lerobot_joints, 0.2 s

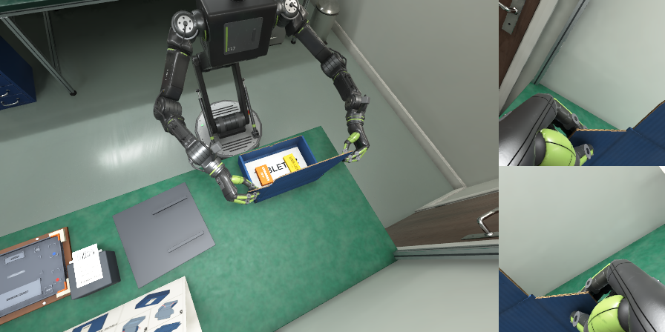R joints 53 32 -28 74 65 -39 60, 716 -192 1020, 39 86 -32, 91 -41 1, 0, tips 15 39 123, 21 50 124, 5 52 124, -13 53 121, -28 57 109. L joints 57 36 -41 76 66 -32 70, 712 172 1022, 39 -87 -30, -91 -41 0, 0, tips 16 -40 124, 21 -51 126, 5 -52 124, -13 -53 121, -27 -55 109. Torso joints 360. Base. Camera 874 -361 1740, -32 24 -92, 38 92 10
{"right_j1.pos": 53.2, "right_j2.pos": 31.7, "right_j3.pos": -28.0, "right_j4.pos": 73.6, "right_j5.pos": 64.8, "right_j6.pos": -39.4, "right_j7.pos": 59.6, "right_grip.pos": 0, "right_thumb_x.pos": 15.3, "right_thumb_y.pos": 38.8, "right_thumb_z.pos": 123.1, "right_index_x.pos": 20.6, "right_index_y.pos": 50.4, "right_index_z.pos": 124.1, "right_middle_x.pos": 5.3, "right_middle_y.pos": 51.6, "right_middle_z.pos": 124.2, "right_ring_x.pos": -12.9, "right_ring_y.pos": 53.0, "right_ring_z.pos": 121.5, "right_little_x.pos": -27.6, "right_little_y.pos": 57.4, "right_little_z.pos": 108.6, "left_j1.pos": 57.3, "left_j2.pos": 36.4, "left_j3.pos": -40.8, "left_j4.pos": 76.0, "left_j5.pos": 65.6, "left_j6.pos": -32.2, "left_j7.pos": 70.1, "left_grip.pos": 0, "left_thumb_x.pos": 15.6, "left_thumb_y.pos": -40.1, "left_thumb_z.pos": 123.6, "left_index_x.pos": 20.9, "left_index_y.pos": -51.4, "left_index_z.pos": 125.5, "left_middle_x.pos": 5.3, "left_middle_y.pos": -52.5, "left_middle_z.pos": 124.0, "left_ring_x.pos": -12.5, "left_ring_y.pos": -53.0, "left_ring_z.pos": 121.5, "left_little_x.pos": -27.4, "left_little_y.pos": -54.8, "left_little_z.pos": 108.9, "t1.pos": 360.3, "forward.pos": 0.0, "left.pos": 0.0, "turn_left.pos": 0.0}

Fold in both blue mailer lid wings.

{"right_j1.pos": 53.2, "right_j2.pos": 31.8, "right_j3.pos": -27.9, "right_j4.pos": 73.6, "right_j5.pos": 64.5, "right_j6.pos": -39.5, "right_j7.pos": 60.1, "right_grip.pos": 0, "right_thumb_x.pos": 20.2, "right_thumb_y.pos": 74.7, "right_thumb_z.pos": 102.5, "right_index_x.pos": 19.2, "right_index_y.pos": 30.4, "right_index_z.pos": 113.0, "right_middle_x.pos": 5.1, "right_middle_y.pos": 41.9, "right_middle_z.pos": 119.1, "right_ring_x.pos": -11.8, "right_ring_y.pos": 46.5, "right_ring_z.pos": 118.8, "right_little_x.pos": -27.0, "right_little_y.pos": 55.7, "right_little_z.pos": 108.1, "left_j1.pos": 57.3, "left_j2.pos": 36.5, "left_j3.pos": -40.7, "left_j4.pos": 76.1, "left_j5.pos": 65.5, "left_j6.pos": -32.4, "left_j7.pos": 70.5, "left_grip.pos": 0, "left_thumb_x.pos": 20.3, "left_thumb_y.pos": -77.1, "left_thumb_z.pos": 101.9, "left_index_x.pos": 18.9, "left_index_y.pos": -26.4, "left_index_z.pos": 112.5, "left_middle_x.pos": 5.1, "left_middle_y.pos": -42.8, "left_middle_z.pos": 119.1, "left_ring_x.pos": -11.5, "left_ring_y.pos": -47.2, "left_ring_z.pos": 118.4, "left_little_x.pos": -26.8, "left_little_y.pos": -52.8, "left_little_z.pos": 108.3, "t1.pos": 360.3, "forward.pos": 0.0, "left.pos": 0.0, "turn_left.pos": 0.0}
